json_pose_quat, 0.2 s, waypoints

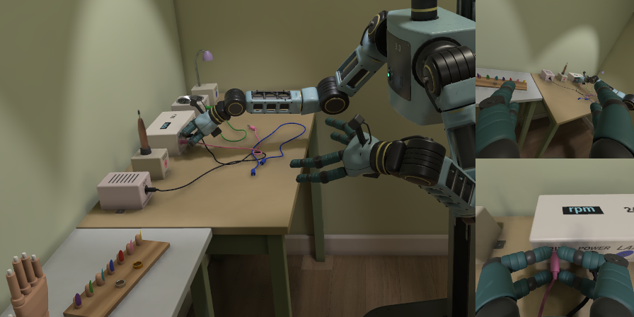R 704 -408 847, 82 -21 -53, -25 -97 0, 5, tips 19 -11 109, 19 10 109, -19 13 109, -19 -13 109. L 386 366 1071, 71 -70 -7, -65 -69 32, 112, tips 19 66 131, 19 -66 131, -19 -66 131, -19 66 131. Base. Camera 554 1484 1528, -1 -93 -38, -99 5 -11
{"right": {"position": [0.704, -0.408, 0.847], "rotation": [0.062, 0.869, -0.109, 0.479], "gripper": 0.005, "thumb": [0.019, -0.011, 0.109], "index": [0.019, 0.010, 0.109], "middle": [-0.019, 0.013, 0.109], "ring": [-0.019, -0.013, 0.109]}, "left": {"position": [0.386, 0.366, 1.071], "rotation": [0.358, 0.713, -0.164, 0.580], "gripper": 0.112, "thumb": [0.019, 0.066, 0.131], "index": [0.019, -0.066, 0.131], "middle": [-0.019, -0.066, 0.131], "ring": [-0.019, 0.066, 0.131]}, "base": [0.000, 0.000, 0.000]}

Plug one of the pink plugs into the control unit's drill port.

{"right": {"position": [0.690, -0.404, 0.858], "rotation": [0.062, 0.868, -0.109, 0.480], "gripper": 0.034, "thumb": [0.019, -0.026, 0.110], "index": [0.019, 0.026, 0.110], "middle": [-0.019, 0.026, 0.110], "ring": [-0.019, -0.026, 0.110]}, "left": {"rotation": [0.357, 0.713, -0.165, 0.580]}}
